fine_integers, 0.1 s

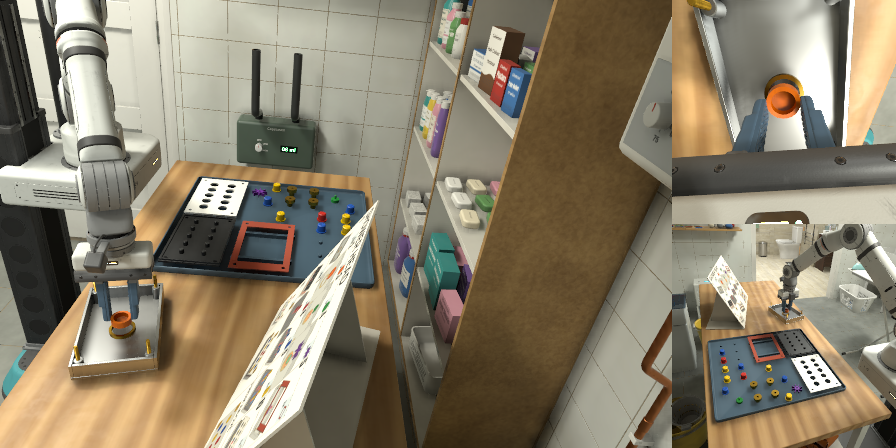R 336 -565 45, 1 -8 -100, -97 -23 1, 31. Base. Camera 643 -1196 614, 4 86 -50, 99 1 10
33632,-56466,4489,24199,-19097,960,3080,0,0,0

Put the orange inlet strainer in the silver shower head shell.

33637,-56468,3169,24198,-19086,990,2834,3,0,-1
